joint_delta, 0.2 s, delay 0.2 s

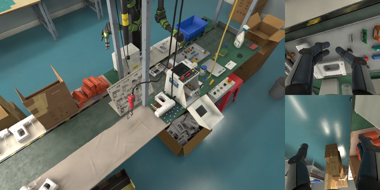R joints 92 -28 144 -42 -99 -91, -4 -461 994, -4 -30 -95, 99 -14 0, 126, tips 0 -75 146, 12 74 147, -12 74 147. L joints -12 -3 96 -37 -88 -100, 455 203 821, -3 -4 -100, 35 93 -5, 14, tips 0 17 145, 12 -15 147, -12 -15 147. Torso joints 700. Base. Camera 1433 -1156 2251, -45 37 -81, 64 77 0

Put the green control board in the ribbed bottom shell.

R500500500500500501500t500500500i500500500m500500500 L634532454491483557500t500500500i500500500m500501500 B500500500
